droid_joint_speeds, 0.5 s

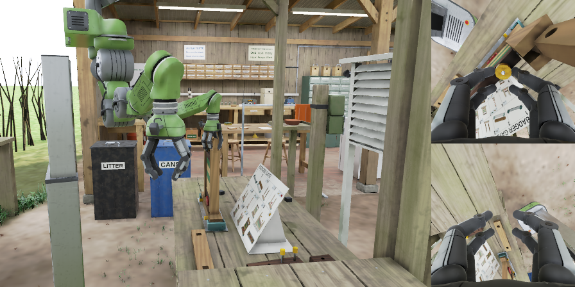R joints 83 8 86 21 117 152 -115, 140 -676 1137, 1 0 -100, -85 53 -1, 34, tips 19 -25 147, 18 25 147, -18 24 146, -18 -25 147. L joints -11 15 47 47 125 142 -18, 582 96 1027, 0 0 -100, 90 44 0, 26, tips 18 21 147, 18 -21 146, -18 -20 146, -18 19 146. Torso joints 831. Base. Camera -75 -1495 1364, 38 91 -18, 92 -39 1

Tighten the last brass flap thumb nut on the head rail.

[0.00, 0.00, 0.00, 0.00, 0.00, 0.00, 0.00, 0.73, 0.000, 0.000, 0.000, 0.000, 0.000, 0.000, 0.000, 0.000, 0.000, 0.000, 0.000, 0.000, -0.01, -0.20, 0.31, -0.15, 0.07, -0.10, -1.32, 0.95, 0.000, -0.023, -0.008, 0.000, 0.029, -0.011, 0.000, 0.028, -0.010, 0.000, -0.028, -0.010, 0.000, 0.000, 0.000, 0.000]
